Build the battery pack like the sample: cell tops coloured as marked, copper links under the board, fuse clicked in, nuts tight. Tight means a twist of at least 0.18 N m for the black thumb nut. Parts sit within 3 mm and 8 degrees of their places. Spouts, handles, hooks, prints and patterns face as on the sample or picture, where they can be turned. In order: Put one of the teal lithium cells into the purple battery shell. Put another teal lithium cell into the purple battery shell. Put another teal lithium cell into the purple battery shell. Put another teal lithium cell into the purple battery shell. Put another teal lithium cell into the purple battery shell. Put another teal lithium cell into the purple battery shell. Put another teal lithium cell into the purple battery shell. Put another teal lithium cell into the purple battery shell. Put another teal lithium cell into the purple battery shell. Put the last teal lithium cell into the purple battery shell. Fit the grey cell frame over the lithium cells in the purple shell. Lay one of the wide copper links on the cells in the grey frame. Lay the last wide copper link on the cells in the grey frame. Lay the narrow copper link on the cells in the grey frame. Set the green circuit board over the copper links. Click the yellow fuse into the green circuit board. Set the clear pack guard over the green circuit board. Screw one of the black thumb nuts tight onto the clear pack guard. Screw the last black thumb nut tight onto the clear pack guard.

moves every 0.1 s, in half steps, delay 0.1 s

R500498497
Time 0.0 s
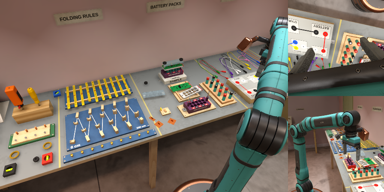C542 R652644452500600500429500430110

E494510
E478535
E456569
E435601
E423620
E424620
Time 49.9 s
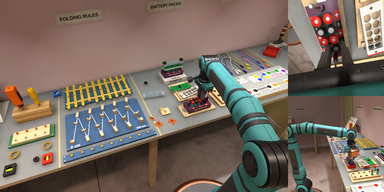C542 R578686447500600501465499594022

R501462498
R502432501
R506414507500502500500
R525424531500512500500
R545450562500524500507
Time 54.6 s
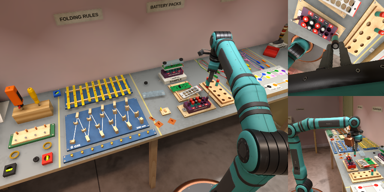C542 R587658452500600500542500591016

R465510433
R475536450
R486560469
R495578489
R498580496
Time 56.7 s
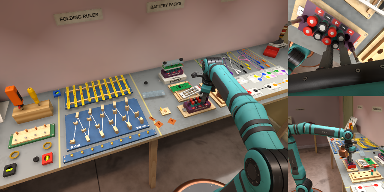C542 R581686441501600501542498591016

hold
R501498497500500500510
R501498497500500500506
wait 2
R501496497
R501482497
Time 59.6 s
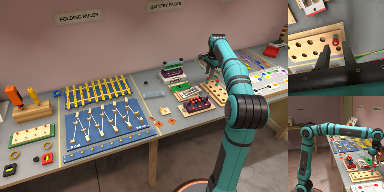C542 R600680495500600500465500594029

R500530496
R500536496
R501530496
R501516498
R501506498501502503480
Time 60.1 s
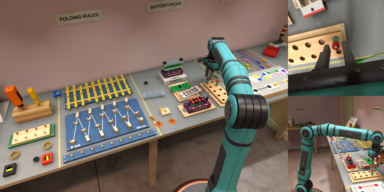C542 R600686495500600500465500594029

hold
hold
R500498496500500500500
R499494496
R499482496
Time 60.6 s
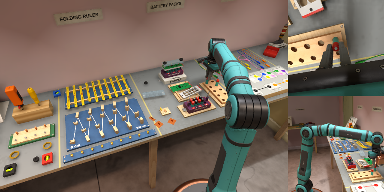C542 R600687495499600500466499594016

R501462496
R498434493
R494416481
R480420446
R466436407
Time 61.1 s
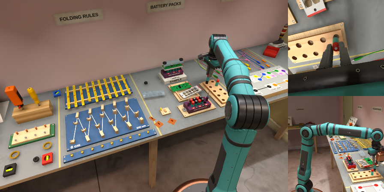C542 R600678494499600500465500594016

R453454372
R446464357
R446470352
R445472354
R451480367
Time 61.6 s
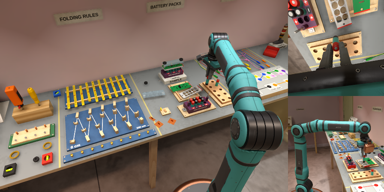C542 R591668470500600501465499594016

R459496387
R471526423
R485552458
R493562485
R500554496
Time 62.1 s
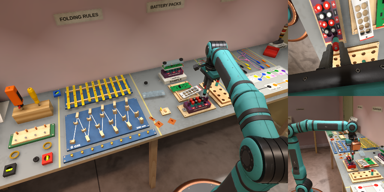C542 R583670449500600500465499594016

R501534498
R501514496
hold
hold
hold
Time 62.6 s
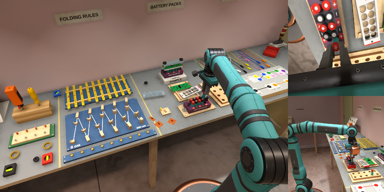C542 R583678449499600500465500594016

R501502498503500499500
R501508498
R501518498
R499526497
R501534498
R501536498
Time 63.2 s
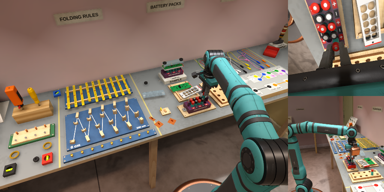C542 R583680449500600501465499594016

R501526498
hold
hold
hold
R499498497500500500510
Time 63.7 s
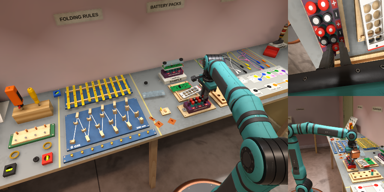C542 R583686449500600501465499594016

R501498498500500500507
hold
R501496496
R500494496
R500482496
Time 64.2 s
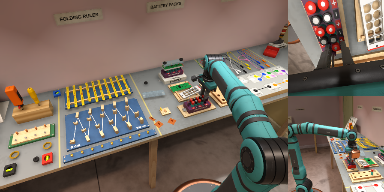C542 R583686449500600501465499594023

R499466497
R501436498
R502414501
R514412514
R529432532500500500506
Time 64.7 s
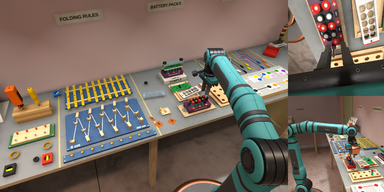C542 R583675449500600501465499594023

R552466562
R572492588
R588508607
R595514614498498499500
R595516614
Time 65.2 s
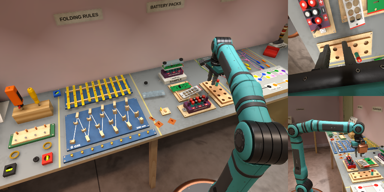C542 R596670465500600501465499594029

R593518611
R585524598
R571532583
R545538551
R522538526
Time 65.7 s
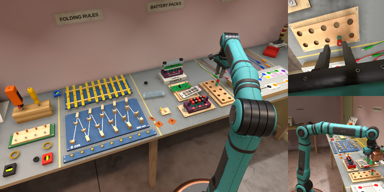C542 R613675487500600500465500594029

R505526504
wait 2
R501498498
hold
R501500498
R499512497
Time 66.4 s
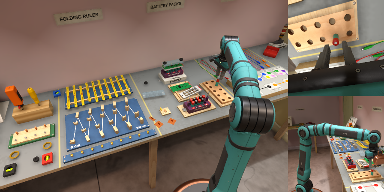C542 R615680489500600500465500594029

R499526497
R499530497
R500526496
R500514496
R500506496500502500480
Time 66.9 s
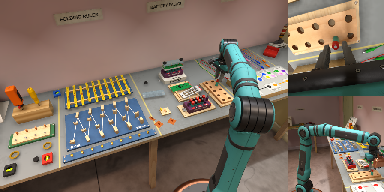C542 R615685489500600500465500594029

hold
R501498498
hold
R501496498
R501482498
R499464497
